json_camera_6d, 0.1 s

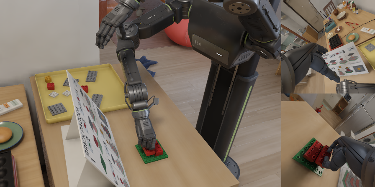R 24 195 1085, -7 81 58, 40 56 -73, 7, tips 14 25 90, 15 52 92, 5 37 57, -8 34 52, -18 34 47. L -92 -171 937, -7 81 58, 78 -32 53, 81, tips 13 10 103, 18 -89 104, 3 -90 105, -11 -90 102, -24 -88 86. Base. Camera 828, 8 -81 -58
{"right": {"position": [0.024, 0.195, 1.085], "rotation": [0.915, -0.177, 0.361, 0.396, 0.557, -0.730], "gripper": 0.007, "thumb": [0.014, 0.025, 0.090], "index": [0.015, 0.052, 0.092], "middle": [0.005, 0.037, 0.057], "ring": [-0.008, 0.034, 0.052], "little": [-0.018, 0.034, 0.047]}, "left": {"position": [-0.092, -0.171, 0.937], "rotation": [-0.616, -0.498, 0.611, 0.785, -0.315, 0.534], "gripper": 0.081, "thumb": [0.013, 0.010, 0.103], "index": [0.018, -0.089, 0.104], "middle": [0.003, -0.090, 0.105], "ring": [-0.011, -0.090, 0.102], "little": [-0.024, -0.088, 0.086]}, "base": [0.000, 0.000, 0.000]}

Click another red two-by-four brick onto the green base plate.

{"right": {"position": [0.025, 0.195, 1.087], "rotation": [0.916, -0.177, 0.361, 0.396, 0.558, -0.730], "gripper": 0.000, "thumb": [0.014, 0.027, 0.089], "index": [0.015, 0.049, 0.090], "middle": [0.005, 0.037, 0.057], "ring": [-0.008, 0.034, 0.051], "little": [-0.017, 0.034, 0.047]}, "left": {"position": [-0.092, -0.171, 0.937], "rotation": [-0.615, -0.498, 0.611, 0.785, -0.315, 0.534], "gripper": 0.081, "thumb": [0.013, 0.010, 0.103], "index": [0.018, -0.089, 0.104], "middle": [0.003, -0.090, 0.105], "ring": [-0.011, -0.090, 0.102], "little": [-0.024, -0.088, 0.086]}, "base": [0.000, 0.000, 0.000]}
